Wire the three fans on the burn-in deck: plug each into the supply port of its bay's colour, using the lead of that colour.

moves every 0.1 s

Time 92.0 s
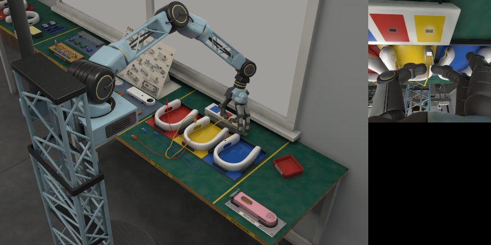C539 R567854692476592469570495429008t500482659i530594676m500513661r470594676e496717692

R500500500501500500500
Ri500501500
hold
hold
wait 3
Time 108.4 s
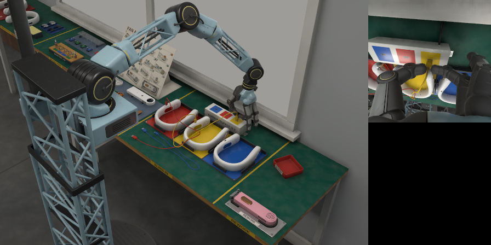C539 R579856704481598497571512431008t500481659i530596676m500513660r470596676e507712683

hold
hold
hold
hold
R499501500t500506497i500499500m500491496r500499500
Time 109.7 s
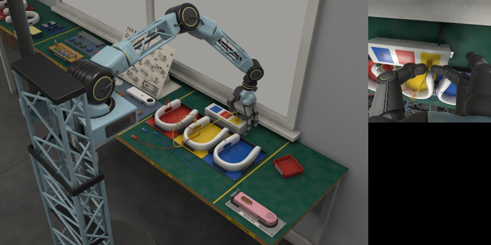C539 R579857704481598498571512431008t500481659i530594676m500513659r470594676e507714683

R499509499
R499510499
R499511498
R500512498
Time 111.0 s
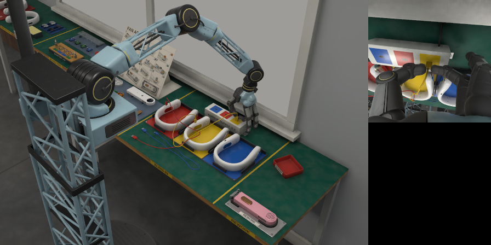C539 R579858704481598498571512431009t500480658i530594676m500513659r470594676e508715683

R499511498
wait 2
R500508499t500508497m500489495
R500505500t500500499m500499500
R500503500t500499500m500501500
R500499500t500499500
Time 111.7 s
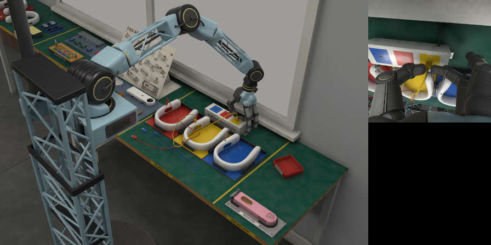C539 R579858704481598498571512431009t500480657i530594676m500512659r470594676e508715683

R500489500t500499500m500502500
R499477500t500498500i500504498m500503500r500504498
R494464497500501500500t500495501i500515492m500508501r500515492
R487458492500502500500i500517491m500508501r500517491
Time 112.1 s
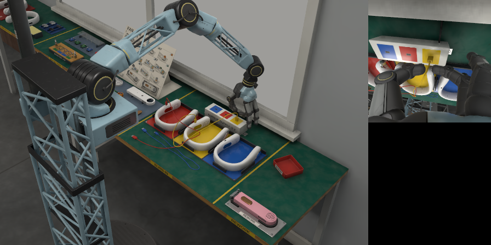C539 R578849703481598498571512430015t500478657i530599674m500516659r470599674e505707683

R475462485499505500500i500516490r500520487
R464470480499508501500t500499500i500515490r500517488
R455479479499512501500i500512491
R451486479499514502500i500509493m500501500r500507494
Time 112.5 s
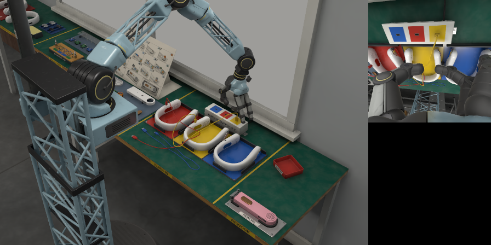C539 R564836696481598500562512422023t500475658i530620661m500522660r470621660e496686684

R448493480499515502500i500505496
R448497481499516502500r500502498
R447499482499517502500
R448501483499518503500
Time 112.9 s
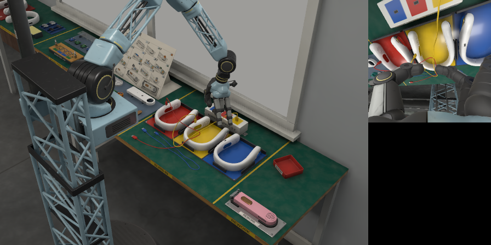C539 R542834688480598504541512410024t500475658i530624657m500523660r470624657e487673683

R447502484499518503500
R447504485499519503500
R447505486498519503500i500501499
R447505487498519504500
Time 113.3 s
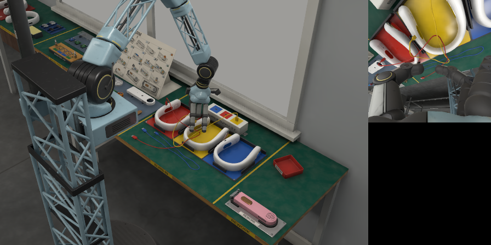C539 R518835681478597509513512402024t500475658i530624658m500523660r470625657e481665681

R447506488499520504500
R446507488499521504500
R446508489498521505500e498497499
R447509491498521506500i500502498e498501502
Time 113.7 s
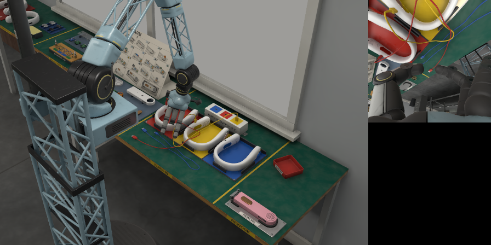C539 R495838676476596515481510402024t500475658i530623658m500523660r470625657e480661679

R447510493499522506500e498506505
R447511493499523506500
R447513495498524506500
R448516498497524507500
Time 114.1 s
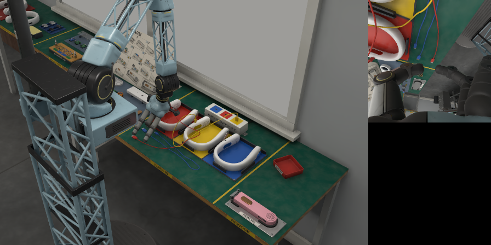C539 R471843674475594521447505415024t500475658i530623659m500523660r470625657e478666683

R451522503498524508500
R458527508498524508500
R474534512498519507500
R489537514499512505500
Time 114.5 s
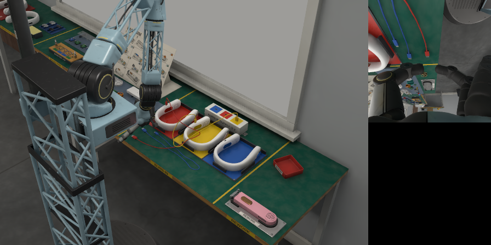C539 R454855677473592527422495438024t500475658i530623659m500523660r470625657e476681693

R498532510
R501523505
R501512502501500500500
hold
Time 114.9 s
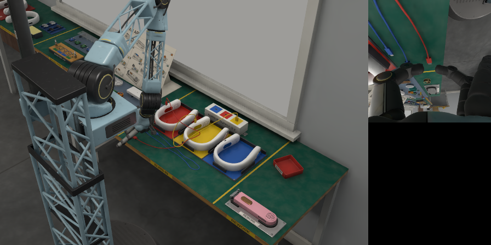C539 R453866680472592528419494441024t500475658i530623659m500523660r470625657e478692697

hold
hold
hold
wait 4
R500501500
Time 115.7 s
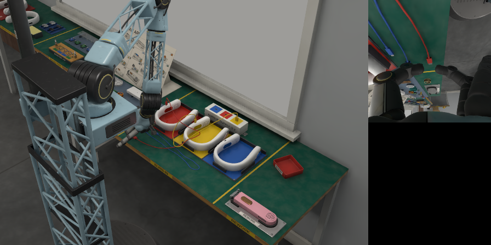C539 R454866680472592529419494441024t500475658i530623659m500523660r470625657e478693697

R499503501
R498504501
R498505501
R499505502500499500500
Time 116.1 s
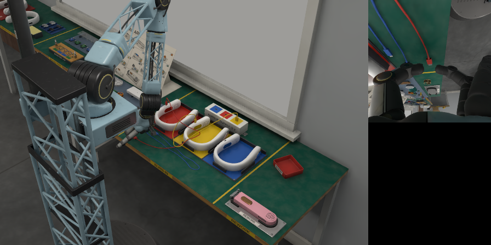C539 R453867680472592529419494441024t500475658i530623659m500523660r470625657e478694698

R499505502
R498504502
R498504502
R499505501500499500500
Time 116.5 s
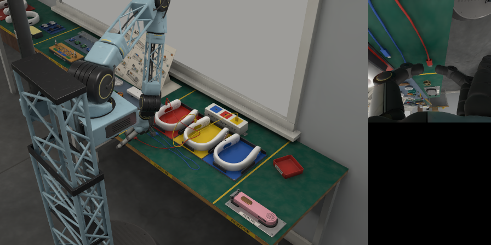C539 R452869681472592528420494440024t500475658i530623659m500523660r470625657e477696699

R499505501
R499505502
R498505502
R498505501500499500500
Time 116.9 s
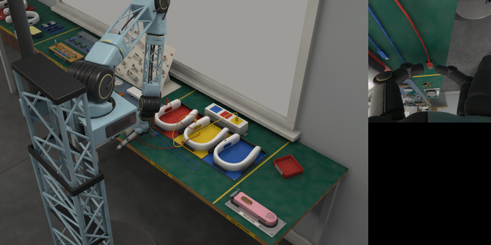C539 R452872682472592528420494440024t500475658i530623659m500523660r470625657e477699700

R499504501
R499504501
R499505501
R499505501
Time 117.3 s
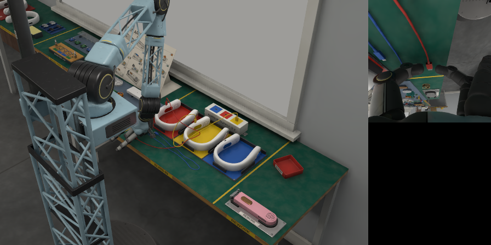C539 R451874683471592528421494439024t500475658i530623659m500523660r470625657e476701700

R500505501
R500505500
R500504500
R500503500
